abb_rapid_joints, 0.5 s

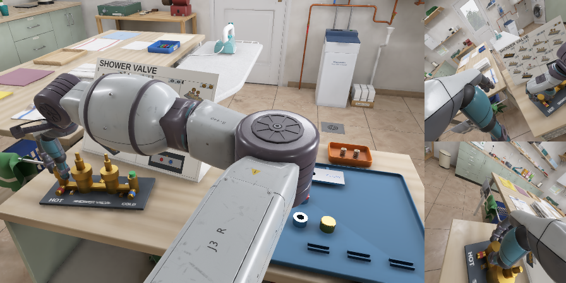R joints 132 20 -91 99 79 -57 28, 726 191 73, 0 0 -100, 56 83 0, 25, tips 21 34 154, 34 79 155, 9 80 155. L joints 132 67 -57 113 80 -98 42, 673 349 314, 0 0 -100, -100 0 0, 119, tips 21 14 152, 30 -130 154, 6 -130 154. Torso joints 273. Camera 165 -341 547, 84 19 -51, 22 -98 -1
T_ROB_R: MoveAbsJ [132.4,20.3,-90.6,99.4,79.0,-56.8,28.1], vmax, fine, tool0;
T_ROB_R: g_MoveTo 25.0;
T_ROB_R: Set_thumb [20.8,34.3,154.0];
T_ROB_R: Set_index [34.4,79.5,155.1];
T_ROB_R: Set_middle [9.2,79.9,155.1];
T_ROB_L: MoveAbsJ [132.1,66.6,-56.7,113.2,80.5,-98.3,42.4], vmax, fine, tool0;
T_ROB_L: g_MoveTo 119.0;
T_ROB_L: Set_thumb [21.5,13.7,151.9];
T_ROB_L: Set_index [29.9,-129.6,153.6];
T_ROB_L: Set_middle [5.8,-130.1,154.5];
Set_torso [273.4];

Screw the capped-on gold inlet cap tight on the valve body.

T_ROB_R: MoveAbsJ [134.4,16.5,-91.9,103.2,63.5,-72.9,68.0], vmax, fine, tool0;
T_ROB_R: g_MoveTo 6.2;
T_ROB_R: Set_thumb [24.3,64.3,143.2];
T_ROB_R: Set_index [31.8,63.9,149.7];
T_ROB_R: Set_middle [7.8,66.2,148.5];
T_ROB_L: MoveAbsJ [132.3,66.5,-56.6,113.1,80.6,-98.5,42.3], vmax, fine, tool0;
Set_torso [271.4];
